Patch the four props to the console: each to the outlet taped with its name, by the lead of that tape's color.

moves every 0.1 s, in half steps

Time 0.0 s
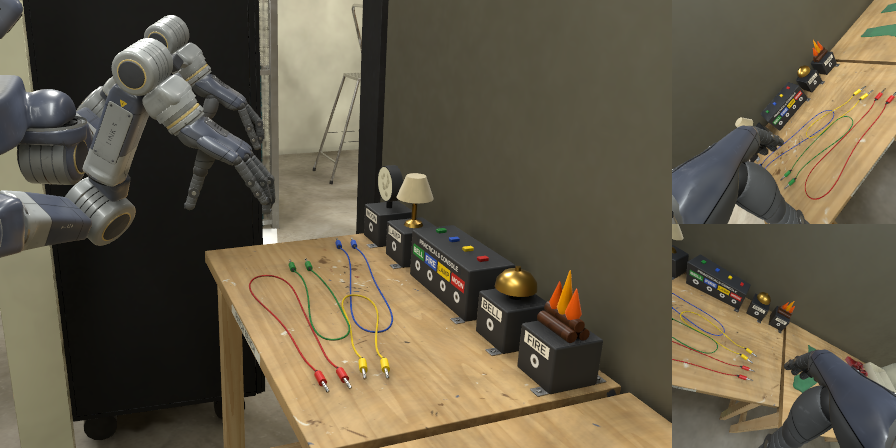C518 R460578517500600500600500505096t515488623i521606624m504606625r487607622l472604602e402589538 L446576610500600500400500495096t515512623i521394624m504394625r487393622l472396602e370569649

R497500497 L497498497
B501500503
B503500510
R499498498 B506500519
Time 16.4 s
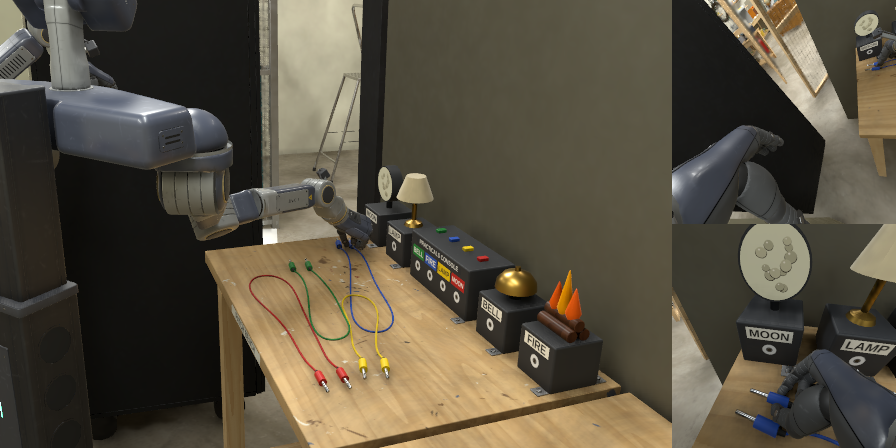C518 R512659687489586549599503516003t516534623i516559624m507544567r490541559l479540554e439610600 L364576669500600500450500413096t515512623i521394624m504394625r487393622l472396602e290569626

Rt499499500i499500500l500501499
Rt499499500i499501500m500500501r500501501l500500501
R499506496t500499500i500502500m500500503r500500502l500499502
Rt500501500i500501500m500499504r500500503l501499503
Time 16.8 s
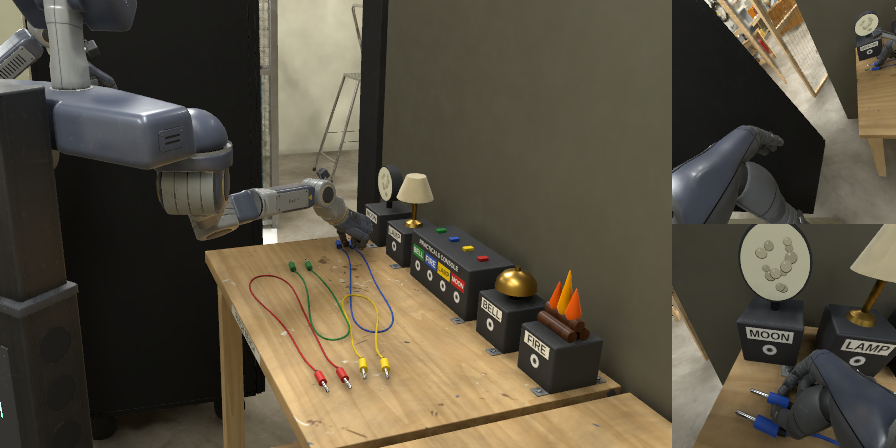C518 R512659688489586549599503516004t516533623i516560624m507544568r490541560l478540554e439610600 L364576669500600500450500413096t515512623i521394624m504394625r487393622l472396602e290569626

Rt500505499i500496499
Rt500510497i501490497m500500499r500500499l501501499
Rt500512496i501488496m500500497r500500497
R499504496
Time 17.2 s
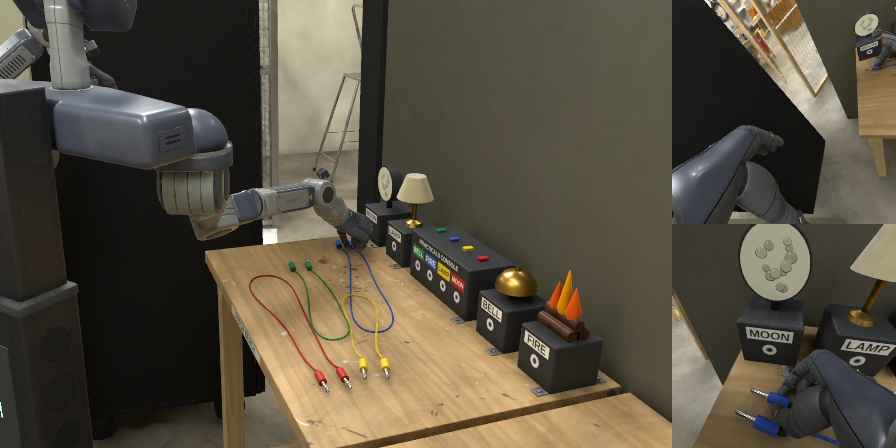C518 R512659688489586549599503516002t516534623i516559624m507544567r490541559l479541554e439610600 L364576669500600500450500413096t515512623i521394624m504394625r487393622l472396602e290569626

R496494495i502489497m500500497r500501497l500500498
R493482494m500500497l500500498
R483464490500506500500t501509497i502491497
R469452482500512500500t501504499i501496499m500501498r499501498l500501498
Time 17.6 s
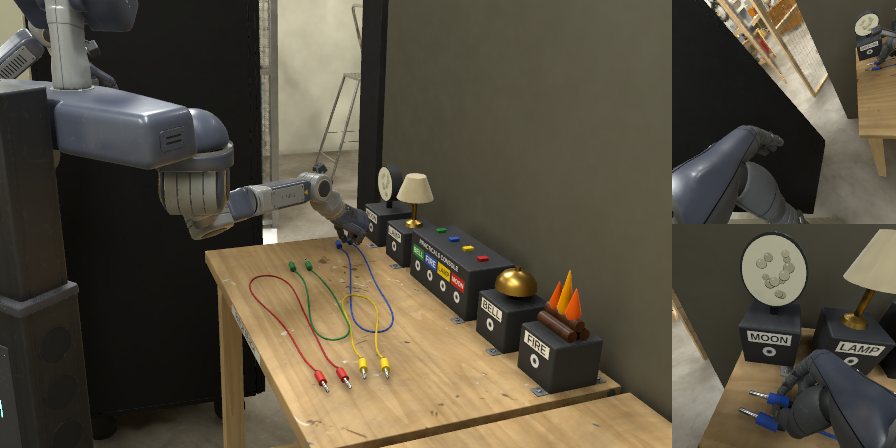C518 R510654686490587549599503513002t515534623i517559624m507544564r490542557l479541552e436610599 L364576669500600500450500413096t515512623i521394624m504394625r487393622l472396602e290569626

R463444465500522500500t501503499i500496499l500501499
R472446445500530500500t501505499i500495499
R495464427500534500500t501507498i501493497
R518486415498536501500t501509498i501491497e470510484
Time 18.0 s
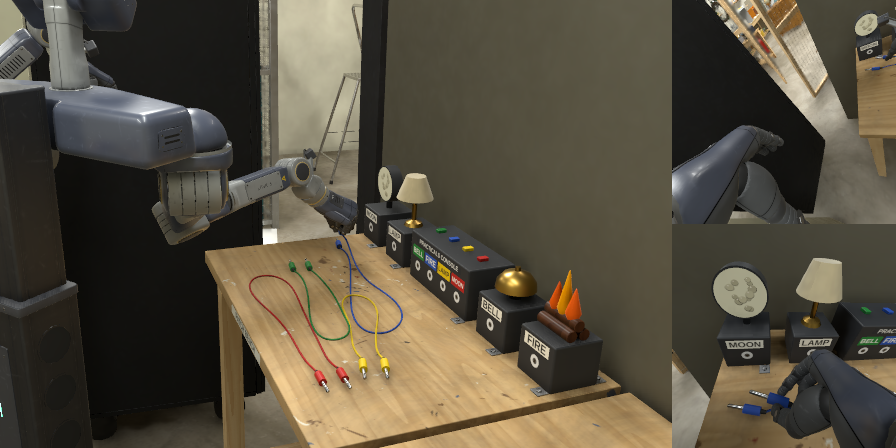C518 R506645674502586550600503491003t515534623i516559624m507545563r490543556l478542551e424611596 L364576669500600500450500413096t515512623i521394624m504394625r487393622l472396602e290569626

R530498413498538501500t501511497i501490496e479510485
R532498412497538499500t501512496i501489496e484512487
R531498410497538499500i502489496
R529496411498538501500t501513496i502488496
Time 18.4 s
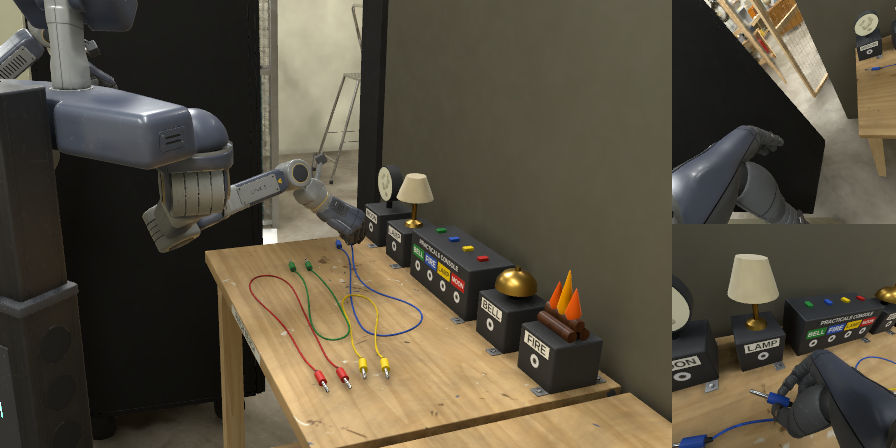C518 R513644655516587547593502463002t515535623i516559624m507545563r490543556l478542551e419614593 L364576669500600500450500413096t515512623i521394624m504394625r487393622l472396602e290569626

R528494414498538501500
R530496413497538499500
R531498415497538499500
R531498415500538500500t502510497i502489497m499501499e504502500
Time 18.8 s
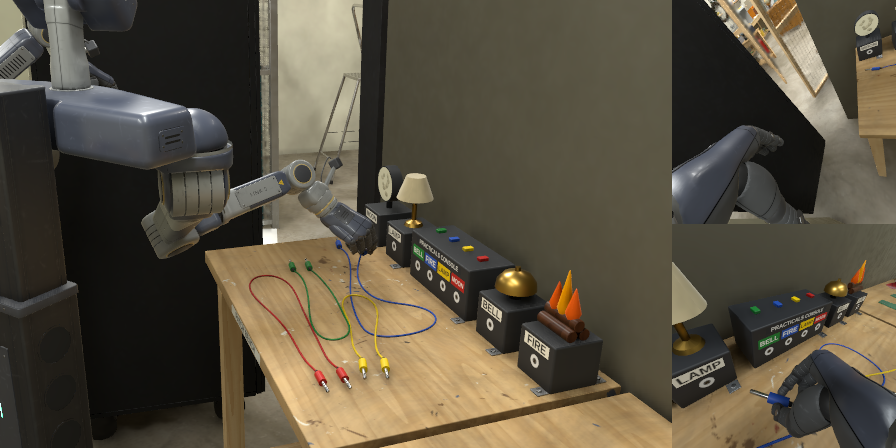C518 R520643637529587539579502438002t515535623i516559625m507545563r490543556l478542551e419617591 L364576669500600500450500413096t515512623i521394624m504394625r487393622l472396602e290569626

R531496415500536500500t501508497i501491497e506498504
R529496415498536501500t501503499i501495499
R531496415498538501500m500500501
R531496415497538499500i501496499r500500501
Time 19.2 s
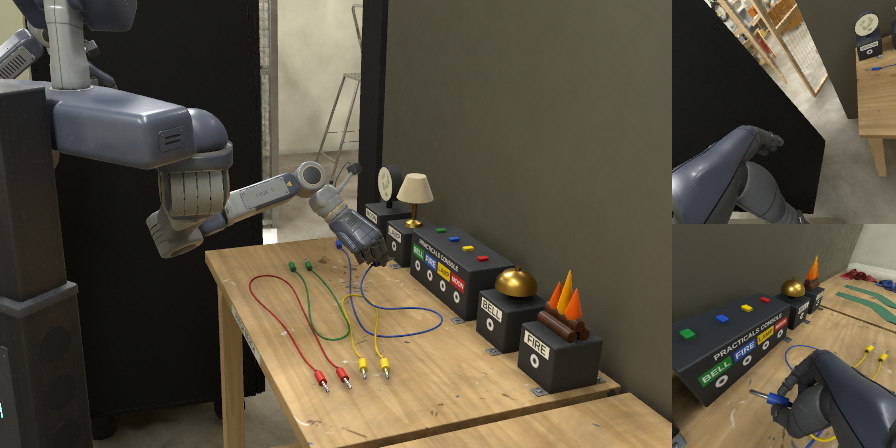C518 R527642618539587529559501419004t516534624i516559625m506545563r490543556l478542551e421617592 L364576669500600500450500413096t515512623i521394624m504394625r487393622l472396602e290569626

R531496415497538499500t500506499i500495499m500499502l500500501
R532496412500536500500e526496511
R534498407500530500500e525498509
R536498402500522500500i501493498e527504504
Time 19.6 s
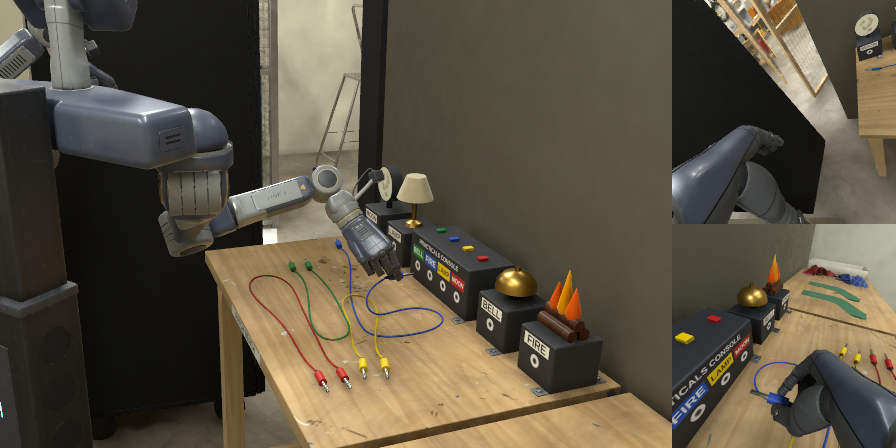C518 R534642598545587519537500407003t516534624i516560626m506544564r490543557l478542552e426617593 L364576669500600500450500413096t515512623i521394624m504394625r487393622l472396602e290569626

R538500396498514501500e528510500
R538500396e527512498
R538502396e530512499
R539502398e536512499
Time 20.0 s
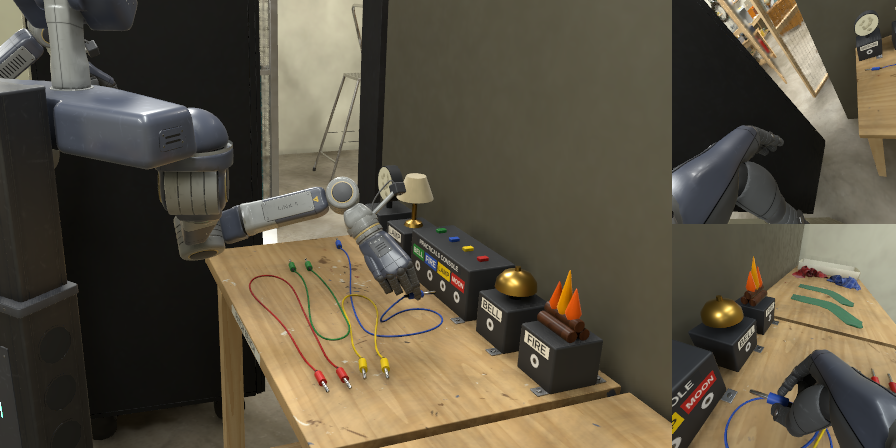C518 R542642576545588516533500406003t516534624i516559625m506544564r490543557l478542552e433619593 L364576669500600500450500413096t515512623i521394624m504394625r487393622l472396602e290569626

R539502398e543510500
R538500396499500498500e549508500
R538500396t500507498i501492497
R538502396
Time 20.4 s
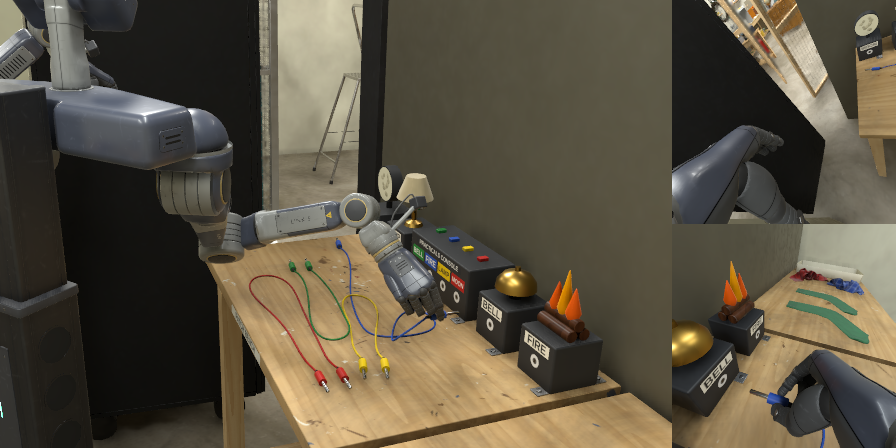C518 R550642554546587516533500406003t516534624i516559625m506544564r490543557l478542552e444621593 L364576669500600500450500413096t515512623i521394624m504394625r487393622l472396602e290569626

R538502396
R537502399
R537500399t501509498i502491498m500500499
R539500398t501510497i502489497r500500499l501500499
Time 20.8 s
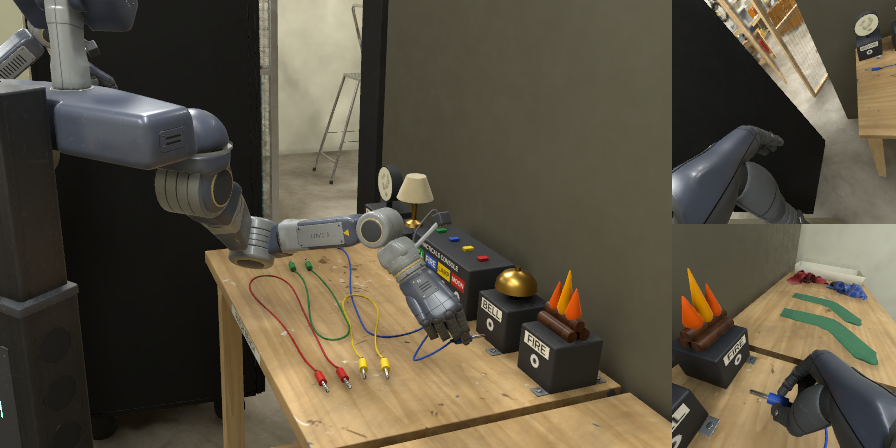C518 R559643532546588516533500406002t516535624i516559625m506544564r490543557l478542552e461622590 L364576669500600500450500413096t515512623i521394624m504394625r487393622l472396602e290569626

R540506406t501512496i502488496
R542512423t501513496i502486495m500501499
R545520461t501514495i502485494e546494480
R542528498r500501500e522494491
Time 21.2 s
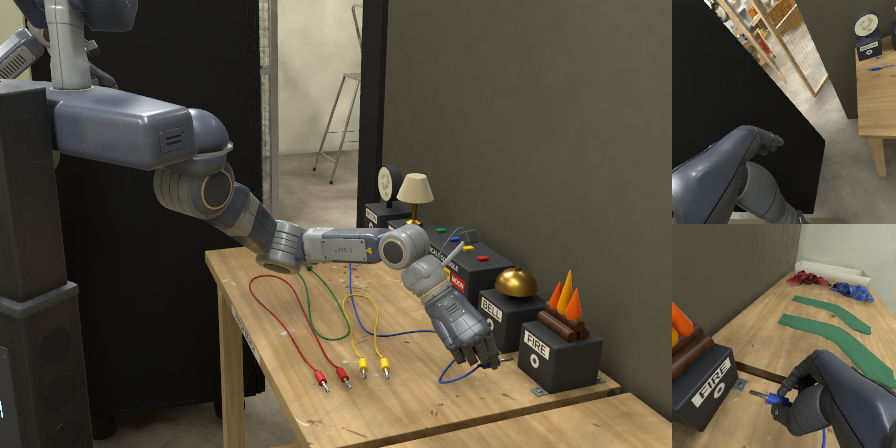C518 R568646519546588516533500406002t516535624i516558625m506545563r490542556l478542551e476621583 L364575669500600500450500413096t515512623i521394624m504394625r487393622l472396602e290569626

R533528519e504498499
R522522523t501512496i502488495
R510514515t501507498i501493498
Rt501506498i501494498
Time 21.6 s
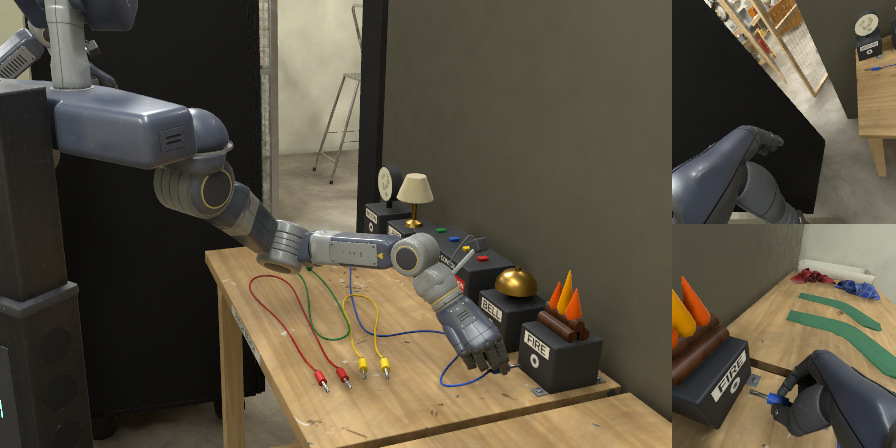C518 R573651524546587516533500406003t516535624i516559625m506545563r490543556l478542551e476621583 L364576669500600500450500413096t515512623i521394624m504394625r487393622l472396602e290569626

R499500498m500499501
Rr500499501l500500501
hold
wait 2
R498500501
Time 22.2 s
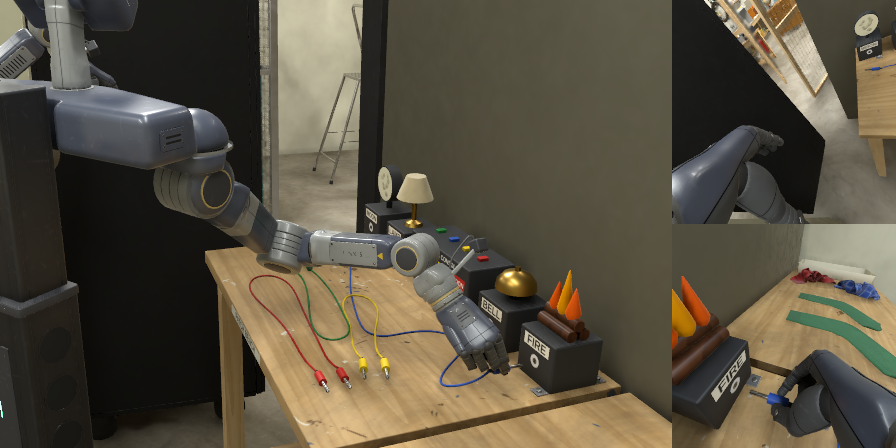C518 R573650523546587516533500406003t516534624i516559625m506544563r490542557l478542552e476621583 L364576669500600500450500413096t515512623i521394624m504394625r487393622l472396602e290569626

hold
hold
hold
R508500499502498495500
R518500502503498492500
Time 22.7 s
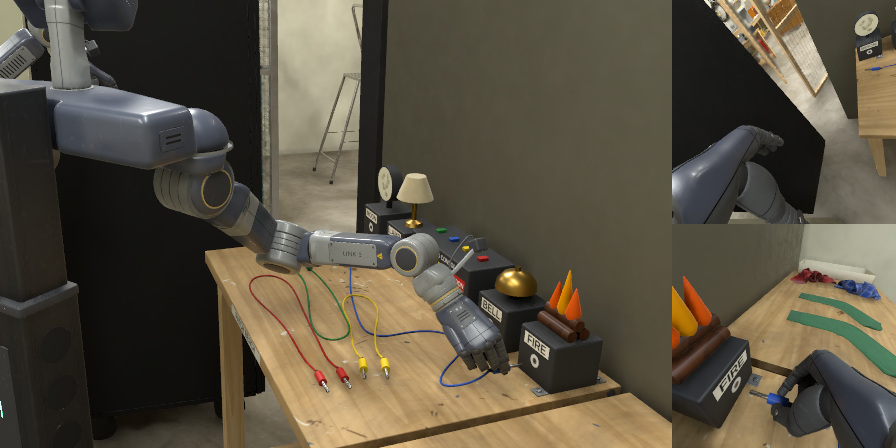C518 R573651524547587517534500406003t516534624i516559625m506544563r490542557l478542552e476622583 L364576669500600500450500413096t515512623i521394624m504394625r487393622l472396602e290569626

R522500502503498492500
R520500503504498494500
R519500503
R517498504
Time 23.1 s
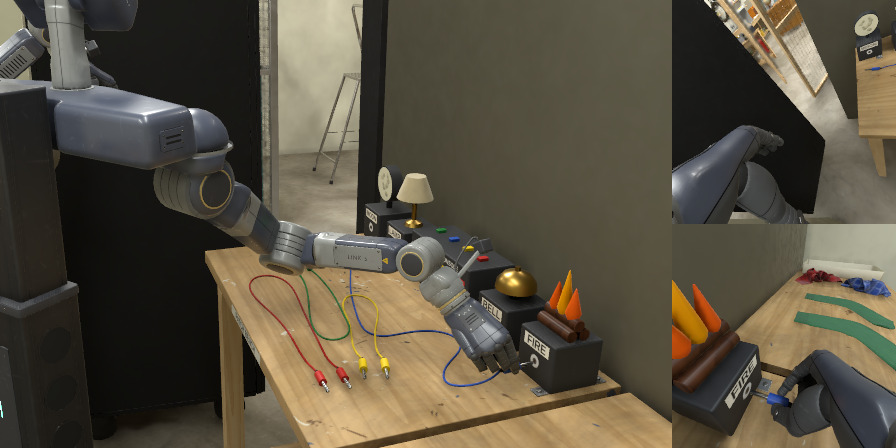C518 R578651525550584519535501406003t516534624i516559625m506544563r490542557l478542552e478621582 L364576669500600500450500413096t515512623i521394624m504394625r487393622l472396602e290569626

R515498505499500498500
R512498504
R507500501
hold
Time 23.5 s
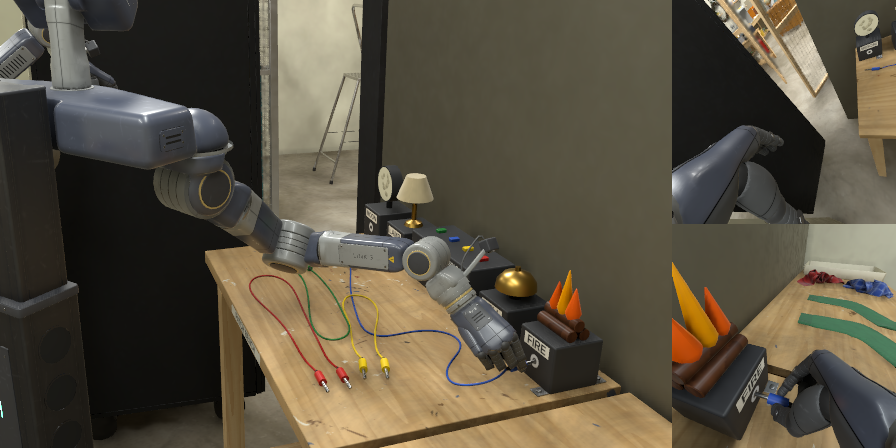C518 R581651526551584519535500406003t515534624i516559625m506544563r490542557l478542552e479621582 L364576669500600500450500413096t515512623i521394624m504394625r487393622l472396602e290569626

Ri501493498m500500501
Rt501509498i501491497
Rt501508498i501492497
R502500499t501513496i502487495
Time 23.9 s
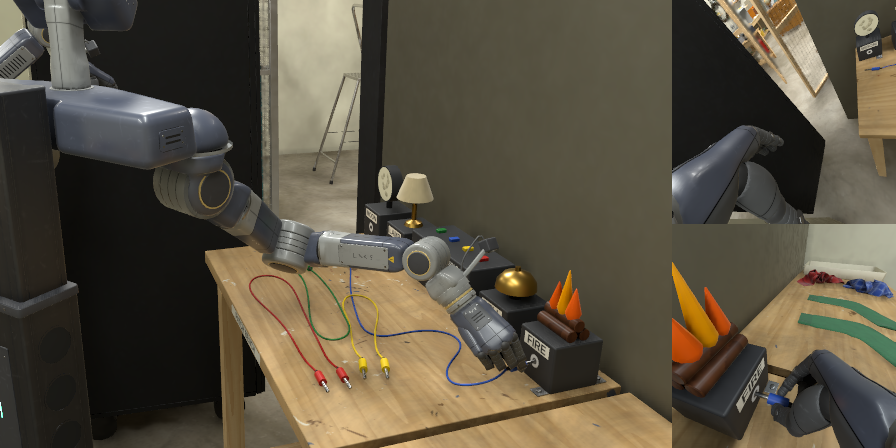C518 R580651526551584519535500406002t515534624i516559625m506544564r490542557l478542552e479621582 L364576669500600500450500413096t515512623i521394624m504394625r487393622l472396602e290569626

Rt502517495i503483494m500501499r500501499l500500499
R504500500t502519493i503481493
R508500503t503522492i504479491
R510500504t504524490i505476489
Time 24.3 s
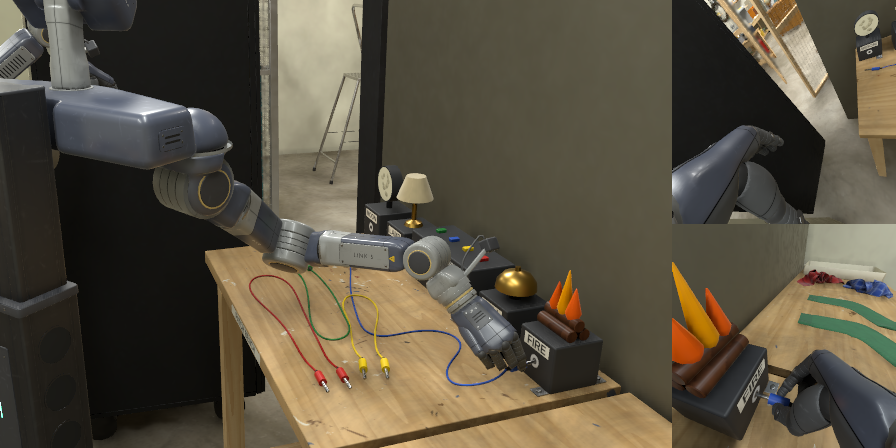C518 R581650526551584519535500406001t514535624i516558625m506545563r490543556l478542551e479620582 L364576669500600500450500413096t515512623i521394624m504394625r487393622l472396602e290569626

R510500504t505525489i505475488
R511500506
R510500504t505524490
hold
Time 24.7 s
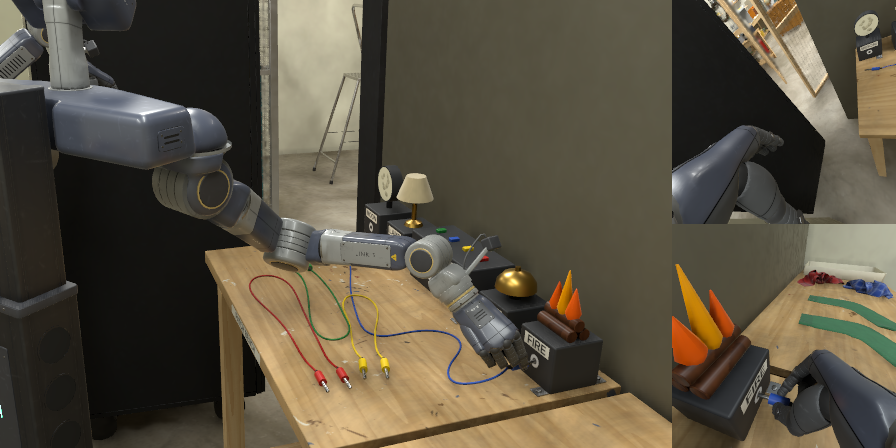C518 R582650527551584519535500406001t515536624i516558625m506545563r490543556l478542551e480620582 L364576669500600500450500413096t515512623i521394624m504394625r487393622l472396602e290569627

R507502501
hold
hold
R504502500t502513496i502487495
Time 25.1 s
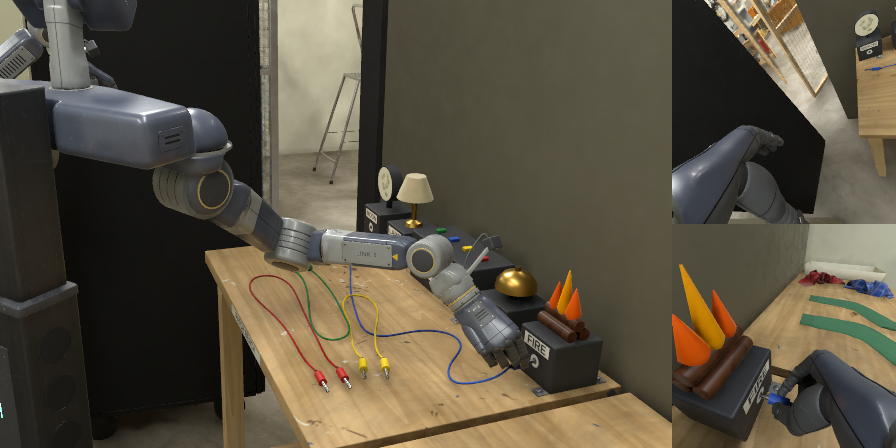C518 R582650527551584519535500406001t515536624i516558625m506545563r490543556l478542551e480620582 L364576669500600500450500413096t515512623i521394624m504394625r487393622l472396602e290569626

Rt499500500i500499500
R502504499t500498500i500501500
R499504498t501497500i500503500
R491506493t501497500i500503500
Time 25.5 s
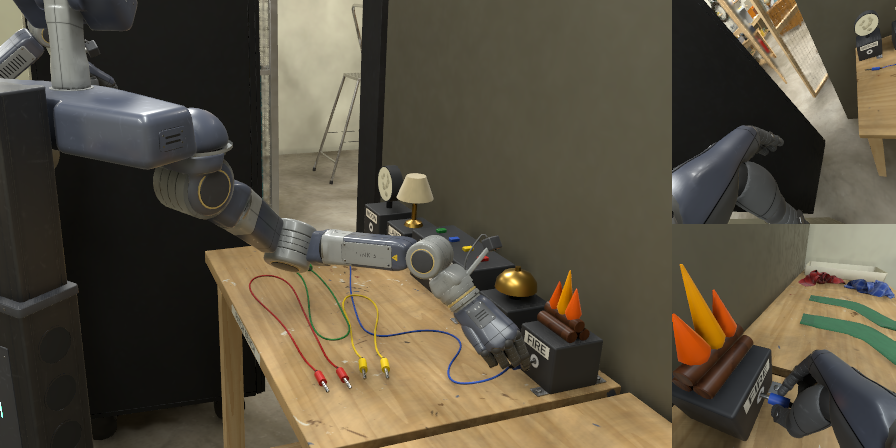C518 R582650527551584519535500406005t515533624i516561625m506545563r490543556l478542551e480620582 L364576669500600500450500413096t515512623i521394624m504394625r487393622l472396602e290569626

R480508488
R475504486t500498500i500502500
R478500487m500500502r500499501l500499501
R486500491m500501504r500500503l500500503
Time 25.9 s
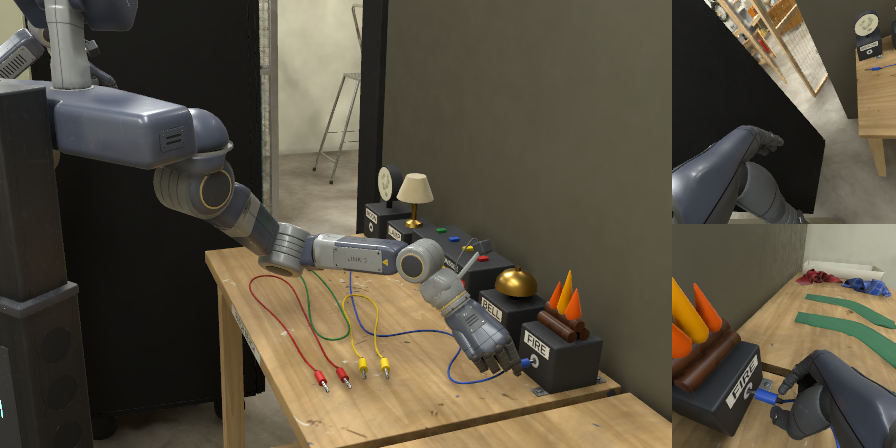C518 R577651525551584519535500406009t515530624i516563625m506545564r490543557l478541552e477622581 L364576669500600500450500413096t515512623i521394624m504394625r487393622l472396602e290569626

Rt500499500i499501500m500499505r500498506l500499504
Rm500498507r500499504l502497504
Rr500497504l501498505
Rt500503500i500496500m500499506r500499505l501499505
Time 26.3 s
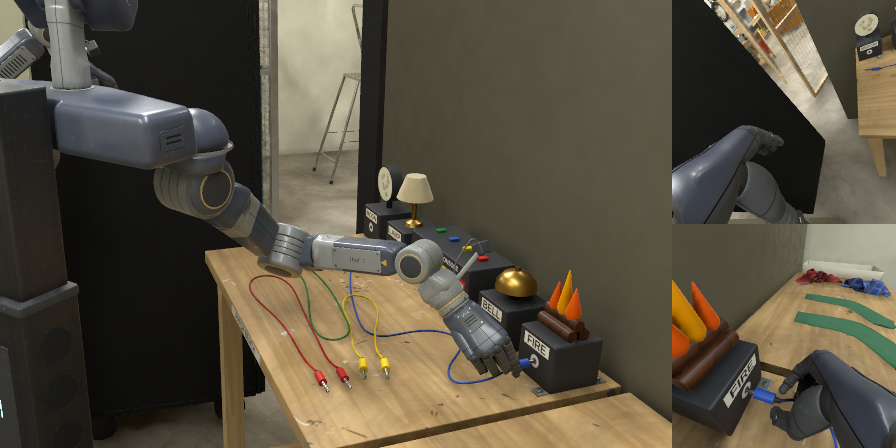C518 R577651525551584519535500406009t515530624i515564625m507543571r490540562l479539557e477622581 L364576669500600500450500413096t515512623i521394624m504394625r487393622l472396602e290569626

Rt500504500i501495500
hold
Rt500503500i501495500
Rt500503500i500495500
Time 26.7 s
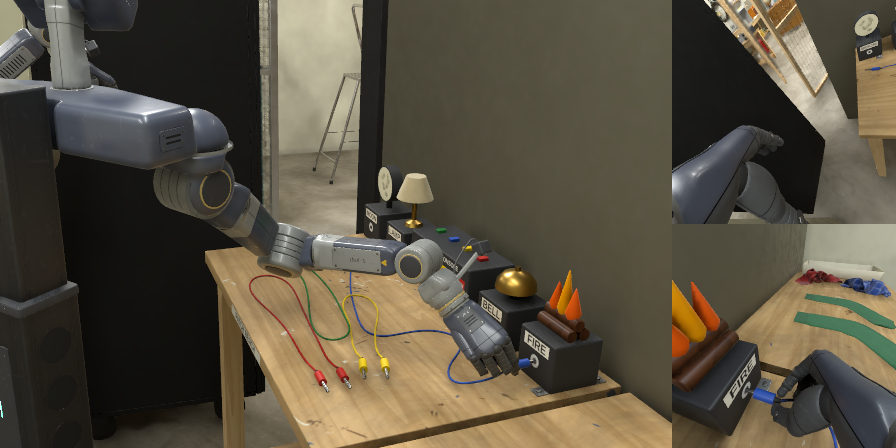C518 R577651525551584519535500406002t515534624i516559625m507543574r490540566l479539560e477622581 L364576669500600500450500413096t515512623i521394624m504394625r487393622l472396602e290569626

Rt500503500i500495500
Rt500503500i501495500
Rt500502501i501495500
Rt500503499i501495498m500500499r500500499l500500499
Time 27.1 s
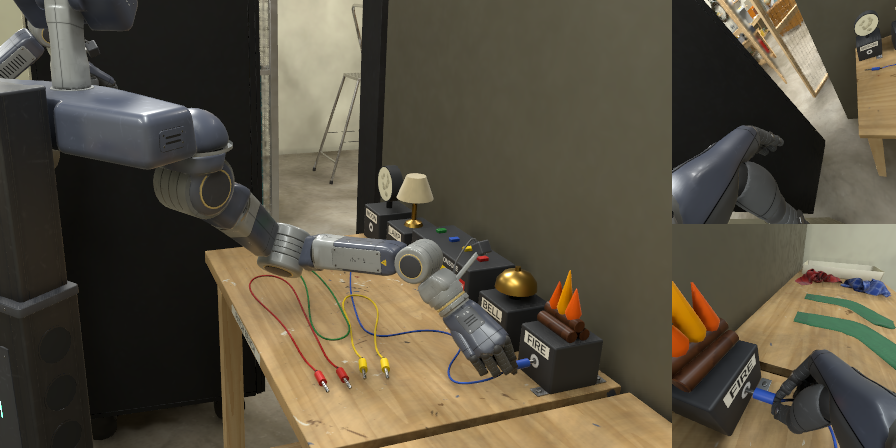C518 R577651524551584519535500406000t515535625i517554626m507543574r490540566l479539560e477622581 L364576669500600500450500413096t515512623i521394624m504394625r487393622l472396602e290569626

Rt500509497i501490496m500500497r500500497l501500497
Rt501511497i502489497
R504500500m500500497r500500497
R509500505m500500497r500500497l501500497
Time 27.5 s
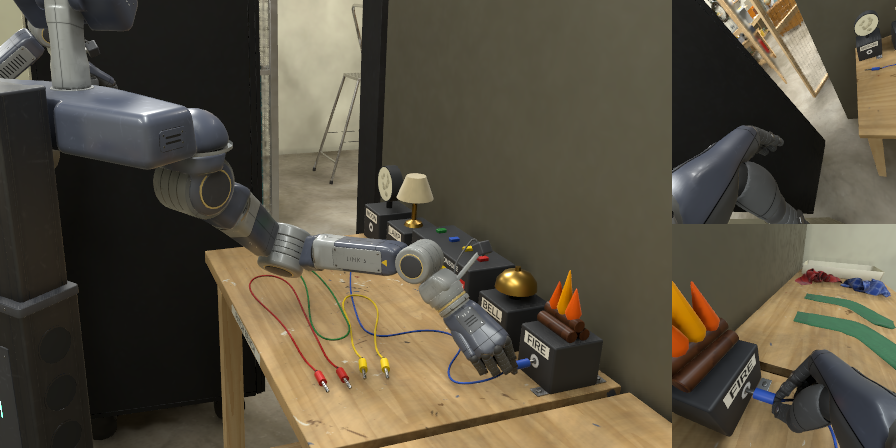C518 R577651524551584519535500406000t515537625i517553626m507543571r490540563l479539557e477622581 L364576669500600500450500413096t515512623i521394624m504394625r487393622l472396602e290569626

R514498509t501511497i501488496m500500497
R517500510t501513496i501486495m500500497r500500497
R520500513t502515495i502485494m500500497r500500497l500500498
R522500513t503516495i503483494m500500497l500500498
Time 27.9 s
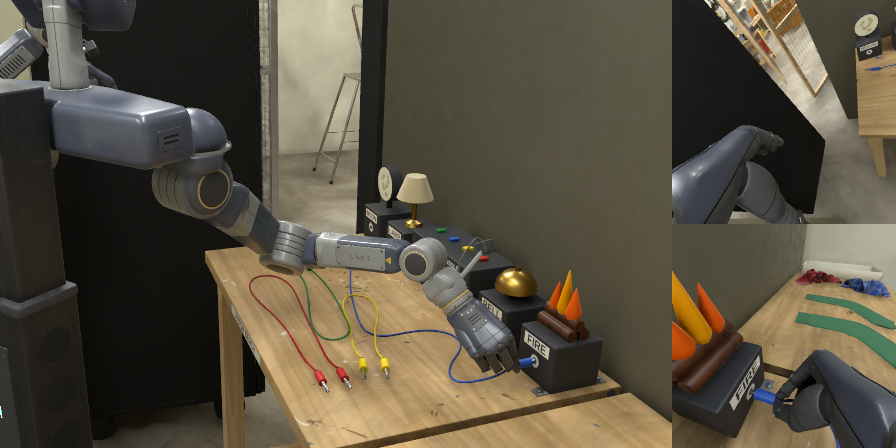C518 R579651526550584518534500406000t514537625i516553626m507543567r490540559l479539554e478621581 L364576669500600500450500413096t515512623i521394624m504394625r487393622l472396602e290569627

R525500514t503517494m500500497r500501497l500500498
R522500511m500500497l500501498
R517500510m500501498
hold
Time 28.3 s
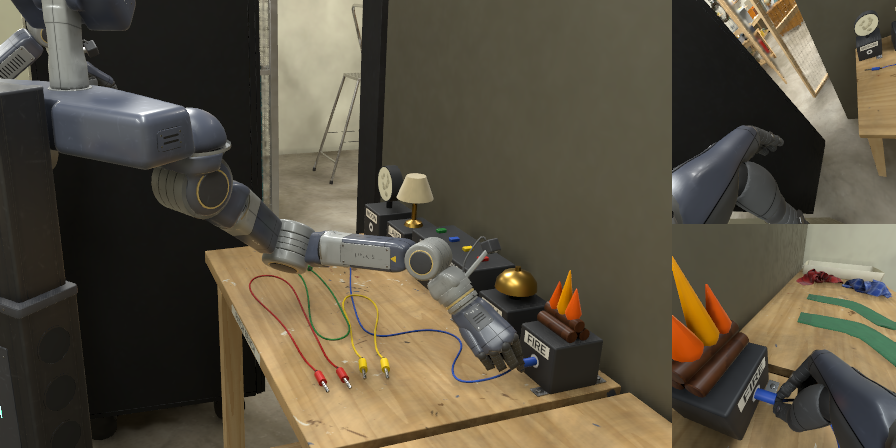C518 R581651526550585518534500406000t513538624i516553626m507544564r491541557l479540552e479620581 L363576669500600500450500413096t515512623i521394624m504394625r487393622l472396602e290569627

R514500509m500501499r499501499l500501499
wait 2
R509500505m500501499r500502499l500501500
R505500502e500496504
R501502497
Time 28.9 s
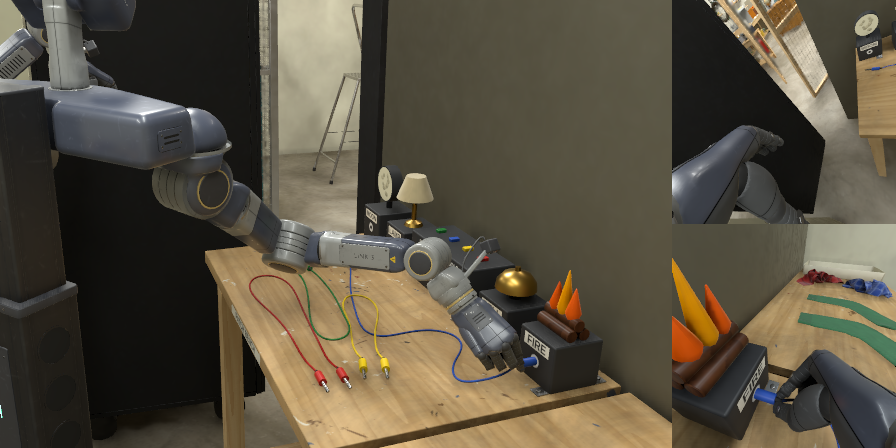C518 R581651526550584518534500406000t514538624i516553626m507545563r490543556l478542551e479620582 L364576669500600500450500413096t515512623i521394624m504394625r487393622l472396602e290569627

R498502494
hold
R499500496
hold
